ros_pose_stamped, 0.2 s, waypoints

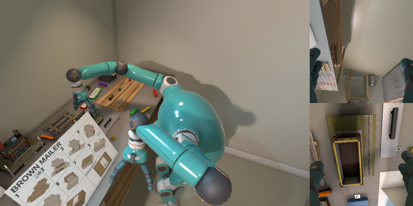R 593 -106 135, -9 4 -100, -92 38 10, 126, tips 0 -73 146, 12 73 147, -12 71 147. L 299 381 207, 12 47 -88, -96 27 1, 126, tips 0 75 145, 12 -74 147, -12 -74 147. Base. Camera 273 717 866, -9 -77 -63, -100 6 6
right_pose: {position: {x: 0.5925, y: -0.1055, z: 0.1354}, orientation: {x: 0.555, y: -0.831, z: -0.043, w: 0.024}}
right_gripper: {position: 0.1261}
right_thumb: {thumb_x: 0.0000, thumb_y: -0.0730, thumb_z: 0.1464}
right_index: {index_x: 0.0115, index_y: 0.0728, index_z: 0.1474}
right_middle: {middle_x: -0.0115, middle_y: 0.0712, middle_z: 0.1474}
left_pose: {position: {x: 0.2992, y: 0.3814, z: 0.2074}, orientation: {x: -0.586, y: 0.771, z: 0.154, w: 0.195}}
left_gripper: {position: 0.1261}
left_thumb: {thumb_x: 0.0000, thumb_y: 0.0752, thumb_z: 0.1454}
left_index: {index_x: 0.0115, index_y: -0.0741, index_z: 0.1465}
left_middle: {middle_x: -0.0115, middle_y: -0.0741, middle_z: 0.1465}
base: {forward: 0.0000, left: 0.0000, turn_left: 0.000}

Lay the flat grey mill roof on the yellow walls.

right_pose: {position: {x: 0.5928, y: -0.1057, z: 0.1358}, orientation: {x: 0.554, y: -0.831, z: -0.043, w: 0.023}}
right_thumb: {thumb_x: 0.0000, thumb_y: -0.0759, thumb_z: 0.1448}
right_index: {index_x: 0.0115, index_y: 0.0744, index_z: 0.1470}
right_middle: {middle_x: -0.0115, middle_y: 0.0736, middle_z: 0.1466}
base: {forward: 0.0000, left: -0.0001, turn_left: 0.000}
